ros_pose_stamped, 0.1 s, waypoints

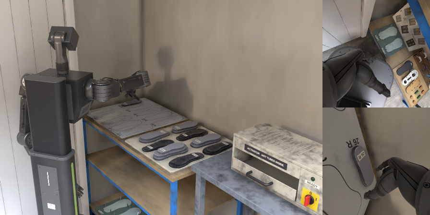R 718 -115 905, 51 -31 -80, 53 85 1, 47, tips 13 -1 105, 13 80 106, 6 37 62, -9 34 55, -18 33 50. L 155 11 470, -3 -88 -48, -53 -39 75, 81, tips 13 10 103, 18 -89 104, 3 -90 105, -10 -90 102, -24 -88 86. Base. Camera -1619 -1105 1804, 88 30 -36, 32 -95 0
right_pose: {position: {x: 0.7176, y: -0.1148, z: 0.9048}, orientation: {x: 0.260, y: 0.912, z: -0.084, w: 0.306}}
right_gripper: {position: 0.0466}
right_thumb: {thumb_x: 0.0129, thumb_y: -0.0011, thumb_z: 0.1047}
right_index: {index_x: 0.0129, index_y: 0.0795, index_z: 0.1056}
right_middle: {middle_x: 0.0056, middle_y: 0.0367, middle_z: 0.0621}
right_ring: {ring_x: -0.0086, ring_y: 0.0340, ring_z: 0.0554}
right_little: {little_x: -0.0180, little_y: 0.0328, little_z: 0.0499}
left_pose: {position: {x: 0.1548, y: 0.0110, z: 0.4704}, orientation: {x: 0.825, y: -0.245, z: 0.128, w: 0.494}}
left_gripper: {position: 0.0806}
left_thumb: {thumb_x: 0.0127, thumb_y: 0.0104, thumb_z: 0.1033}
left_index: {index_x: 0.0177, index_y: -0.0890, index_z: 0.1043}
left_middle: {middle_x: 0.0034, middle_y: -0.0895, middle_z: 0.1052}
left_ring: {ring_x: -0.0105, ring_y: -0.0901, ring_z: 0.1021}
left_little: {little_x: -0.0236, little_y: -0.0879, little_z: 0.0857}
base: {forward: 0.0000, left: 0.0000, turn_left: 0.000}

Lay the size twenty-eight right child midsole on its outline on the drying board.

right_pose: {position: {x: 0.6934, y: -0.1548, z: 0.9062}, orientation: {x: 0.259, y: 0.909, z: -0.088, w: 0.314}}
right_gripper: {position: 0.0462}
right_index: {index_x: 0.0130, index_y: 0.0797, index_z: 0.1056}
right_middle: {middle_x: 0.0056, middle_y: 0.0367, middle_z: 0.0622}
right_ring: {ring_x: -0.0086, ring_y: 0.0340, ring_z: 0.0551}
right_little: {little_x: -0.0178, little_y: 0.0329, little_z: 0.0502}
left_pose: {position: {x: 0.1545, y: 0.0111, z: 0.4708}, orientation: {x: 0.823, y: -0.245, z: 0.130, w: 0.496}}
left_thumb: {thumb_x: 0.0126, thumb_y: 0.0103, thumb_z: 0.1033}
left_ring: {ring_x: -0.0106, ring_y: -0.0901, ring_z: 0.1021}
left_little: {little_x: -0.0237, little_y: -0.0879, little_z: 0.0857}
base: {forward: 0.0004, left: 0.0002, turn_left: 0.001}
